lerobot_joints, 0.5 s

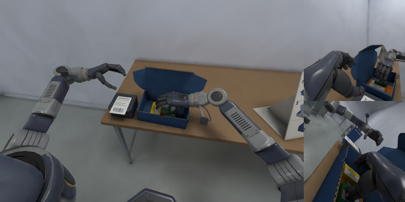R joints 32 61 -71 84 104 -56 -61, 496 45 858, 13 46 -88, -6 89 45, 63, tips 15 9 121, 21 87 125, 4 87 126, -13 87 121, -28 89 109. L joints 65 65 -59 64 137 -81 -38, 525 282 976, -5 -85 -53, -70 40 -59, 64, tips 15 -7 124, 21 -86 125, 4 -87 126, -13 -87 122, -27 -89 109. Torso joints 444. Base. Head 13 45. Camera 111 20 1308, 68 16 -71, 23 -97 0
{"right_j1.pos": 31.7, "right_j2.pos": 60.5, "right_j3.pos": -70.9, "right_j4.pos": 84.1, "right_j5.pos": 104.1, "right_j6.pos": -56.4, "right_j7.pos": -60.5, "right_grip.pos": 66, "right_thumb_x.pos": 14.7, "right_thumb_y.pos": 8.6, "right_thumb_z.pos": 120.6, "right_index_x.pos": 20.7, "right_index_y.pos": 87.0, "right_index_z.pos": 125.3, "right_middle_x.pos": 3.8, "right_middle_y.pos": 86.7, "right_middle_z.pos": 125.6, "right_ring_x.pos": -12.6, "right_ring_y.pos": 87.2, "right_ring_z.pos": 121.5, "right_little_x.pos": -27.6, "right_little_y.pos": 88.9, "right_little_z.pos": 109.1, "left_j1.pos": 64.7, "left_j2.pos": 65.0, "left_j3.pos": -58.7, "left_j4.pos": 63.7, "left_j5.pos": 136.6, "left_j6.pos": -81.3, "left_j7.pos": -37.5, "left_grip.pos": 67, "left_thumb_x.pos": 15.0, "left_thumb_y.pos": -7.3, "left_thumb_z.pos": 124.3, "left_index_x.pos": 21.3, "left_index_y.pos": -86.3, "left_index_z.pos": 125.1, "left_middle_x.pos": 3.9, "left_middle_y.pos": -87.0, "left_middle_z.pos": 125.5, "left_ring_x.pos": -12.6, "left_ring_y.pos": -87.0, "left_ring_z.pos": 121.9, "left_little_x.pos": -27.2, "left_little_y.pos": -89.1, "left_little_z.pos": 108.9, "t1.pos": 444.4, "forward.pos": 0.0, "left.pos": 0.0, "turn_left.pos": 0.0, "pan.pos": 13.4, "tilt.pos": 45.4}

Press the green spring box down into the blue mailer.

{"right_j1.pos": 31.7, "right_j2.pos": 59.1, "right_j3.pos": -71.0, "right_j4.pos": 83.2, "right_j5.pos": 104.5, "right_j6.pos": -56.4, "right_j7.pos": -62.3, "right_grip.pos": 78, "right_thumb_x.pos": 17.7, "right_thumb_y.pos": -3.2, "right_thumb_z.pos": 120.9, "right_index_x.pos": 20.7, "right_index_y.pos": 86.9, "right_index_z.pos": 125.3, "right_middle_x.pos": 3.9, "right_middle_y.pos": 86.4, "right_middle_z.pos": 125.6, "right_ring_x.pos": -12.6, "right_ring_y.pos": 86.9, "right_ring_z.pos": 121.5, "right_little_x.pos": -27.9, "right_little_y.pos": 88.6, "right_little_z.pos": 108.8, "left_j1.pos": 54.9, "left_j2.pos": 68.5, "left_j3.pos": -55.9, "left_j4.pos": 51.3, "left_j5.pos": 136.5, "left_j6.pos": -81.7, "left_j7.pos": -40.9, "left_grip.pos": 67, "left_thumb_x.pos": 14.6, "left_thumb_y.pos": -7.7, "left_thumb_z.pos": 124.4, "left_index_x.pos": 21.3, "left_index_y.pos": -86.5, "left_index_z.pos": 125.9, "left_middle_x.pos": 3.9, "left_middle_y.pos": -87.1, "left_middle_z.pos": 125.5, "left_ring_x.pos": -12.6, "left_ring_y.pos": -87.2, "left_ring_z.pos": 121.9, "left_little_x.pos": -27.1, "left_little_y.pos": -89.1, "left_little_z.pos": 108.9, "t1.pos": 444.0, "forward.pos": 0.0, "left.pos": 0.0, "turn_left.pos": 0.0, "pan.pos": 13.3, "tilt.pos": 45.4}
